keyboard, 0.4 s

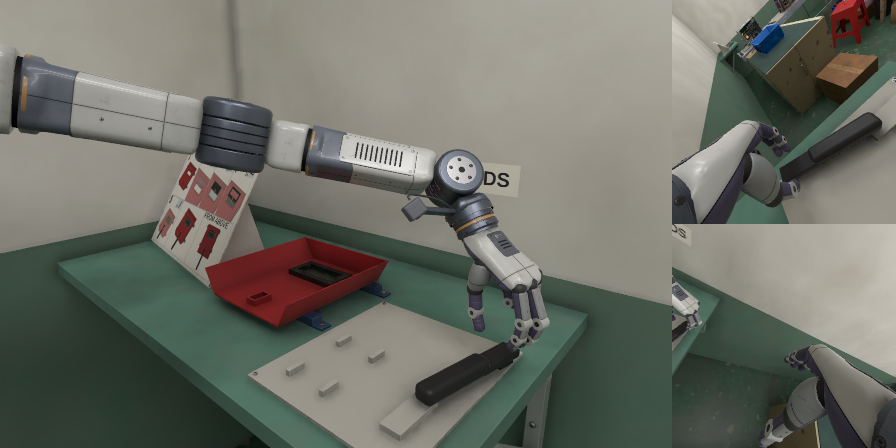R 234 13 181, 0 100 0, 89 0 45, 96, tips 15 -12 123, 21 106 124, 4 106 125, -13 107 122, -28 104 102. L 219 308 540, -1 100 0, -60 0 80, 42, tips 15 -18 124, 23 -75 125, 6 -76 125, -10 -40 66, -21 -39 60. Base. Camera 363, 0 27 96, 100 1 0

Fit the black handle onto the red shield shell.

L> d1 f1 s2
